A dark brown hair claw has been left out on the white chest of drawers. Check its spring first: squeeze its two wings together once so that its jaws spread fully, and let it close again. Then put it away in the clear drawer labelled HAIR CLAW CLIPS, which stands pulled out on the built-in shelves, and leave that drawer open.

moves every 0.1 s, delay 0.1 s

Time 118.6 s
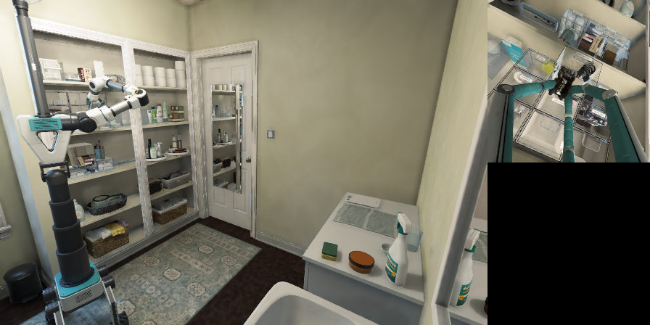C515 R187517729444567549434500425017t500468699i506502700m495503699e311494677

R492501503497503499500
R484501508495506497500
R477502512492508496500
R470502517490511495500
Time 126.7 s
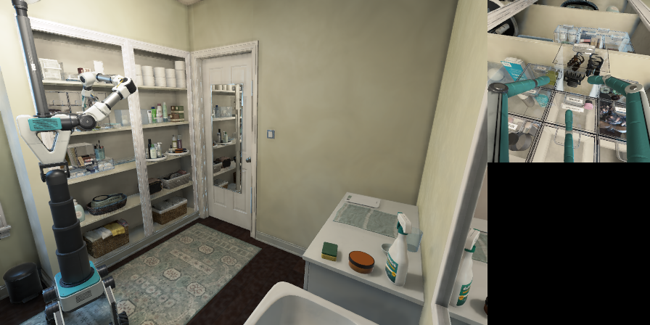C515 R178516738460579546417490446080t500453700i540523700m460523700e288474682

R538493476509496507500
R526495482507497505500
R515497488
R507498492502499501500
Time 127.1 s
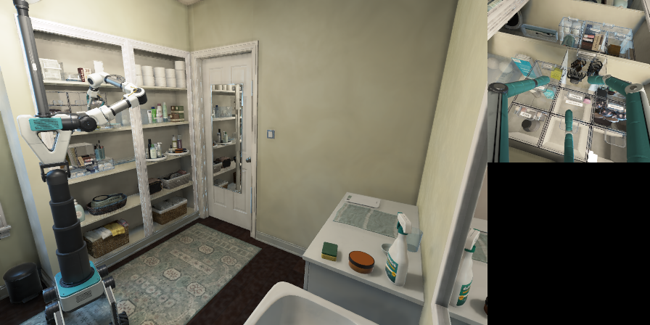C515 R190512731451570552420488441080t500453700i540523700m460523700e306491680

hold
hold
hold
hold
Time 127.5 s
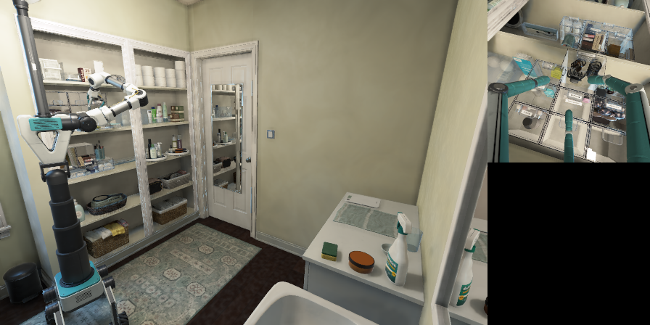C515 R191512730450569552421489440080t500453700i540523700m460523700e308494680

hold
hold
hold
hold
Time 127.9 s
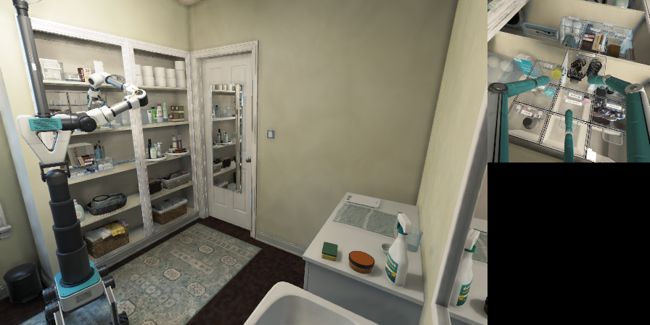C515 R191512730450569552421489440080t500453700i540523700m460523700e308494680

hold
hold
hold
hold
